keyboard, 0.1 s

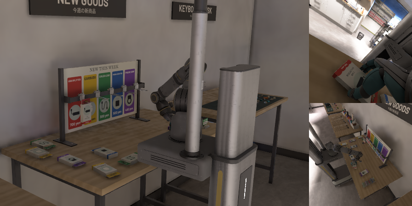R 132 586 1833, 13 99 11, 62 0 -78, 52, tips 13 6 105, 17 71 105, 3 71 105. Base. Camera 622, 1 22 97, 100 -3 0

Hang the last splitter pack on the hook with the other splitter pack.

> r6 x15
